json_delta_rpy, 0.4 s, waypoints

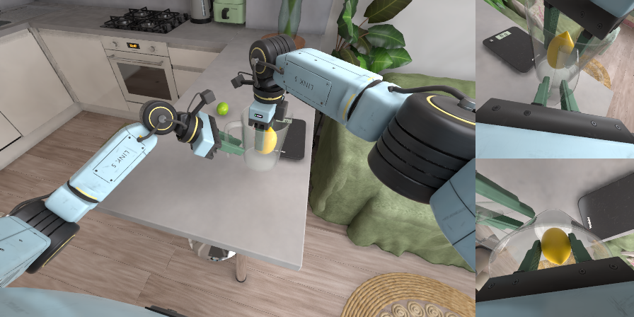R 535 80 155, 0 0 -100, 99 -14 0, 53. L 498 141 142, 40 -71 -58, -87 -49 1, 22. Camera 98 23 534, 66 19 -72, 28 -96 0

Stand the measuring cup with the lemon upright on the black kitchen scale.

{"right": {"position": {"x": 0.0, "y": 0.0, "z": -4.0}, "rotation": {"roll": 0.0, "pitch": -0.1, "yaw": 0.0}, "grip": 0.61}, "left": {"position": {"x": -0.3, "y": 0.0, "z": 0.5}, "rotation": {"roll": -0.2, "pitch": -0.1, "yaw": 0.0}, "grip": 0.00}}
